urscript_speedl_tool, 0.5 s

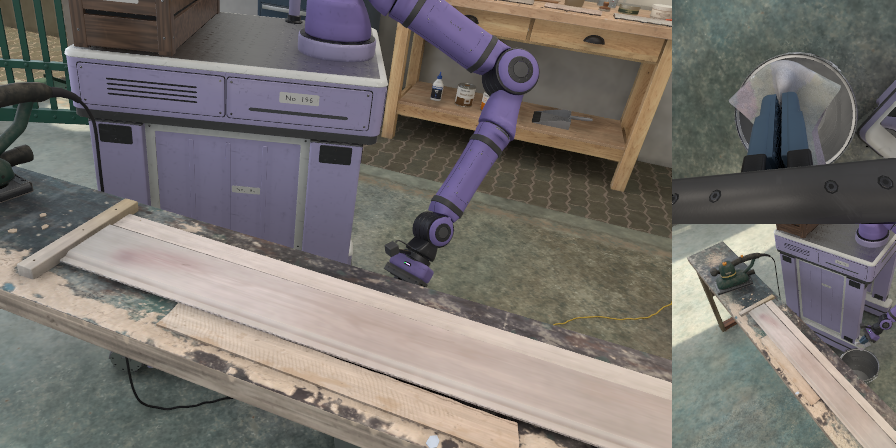R 207 795 1036, -44 75 -49, -74 0 67, 3. Camera 1285, 5 50 86, 100 -9 0

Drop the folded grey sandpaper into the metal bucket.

speedl(in_tool([-0.023, 0.001, 0.025, 0.00, 0.00, 0.00]), a=5)
rq_move(255)
